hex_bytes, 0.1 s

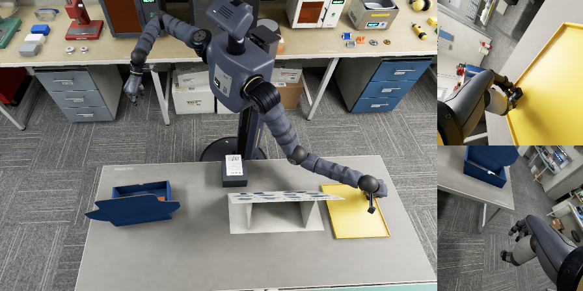R -414 1003 954, 0 100 0, -41 0 -91, 25, tips 15 19 124, 15 75 126, 6 44 74, -10 40 66, -21 39 60. L 707 1154 499, 2 95 31, -100 0 7, 14, tips 15 -33 124, 24 -63 126, 6 -61 126, -10 -40 64, -21 -39 57. Base. Camera 1186, 0 83 56, 100 0 0

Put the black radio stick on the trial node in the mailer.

800800800800800800BC88008008008008008008008008008008008008008008007C7800753800800800FF67F78398288037F080C8047E980D8008017F480A7F27ED800800800
